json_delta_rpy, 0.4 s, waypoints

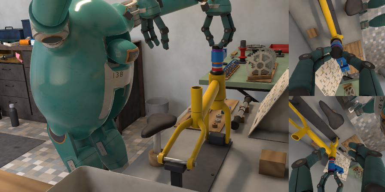R 321 -52 393, 16 22 -96, -81 58 0, 58, tips 0 -38 145, 12 37 147, -12 37 147. L 469 84 380, 0 -1 -100, -94 35 0, 26, tips 0 22 145, 12 -21 146, -12 -22 147. Base. Camera 743 -920 522, -47 83 -30, 88 47 -6

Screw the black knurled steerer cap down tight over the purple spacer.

{"right": {"position": {"x": 0.0, "y": 0.0, "z": -0.5}, "rotation": {"roll": 0.0, "pitch": 0.1, "yaw": 0.0}, "thumb": {"thumb_x": 0.0, "thumb_y": 0.7, "thumb_z": 0.0}, "index": {"index_x": 0.0, "index_y": 0.0, "index_z": 0.1}, "middle": {"middle_x": 0.0, "middle_y": 0.4, "middle_z": 0.0}}, "left": {"position": {"x": 0.1, "y": 0.7, "z": -1.4}, "rotation": {"roll": 0.1, "pitch": -0.2, "yaw": -22.8}, "grip": 0.27, "thumb": {"thumb_x": 0.0, "thumb_y": 4.2, "thumb_z": 0.2}, "index": {"index_x": 0.0, "index_y": -4.3, "index_z": 0.1}, "middle": {"middle_x": 0.0, "middle_y": -4.1, "middle_z": 0.0}}, "base": {"forward": 0.0, "left": 0.2, "turn_left": 0.0}}
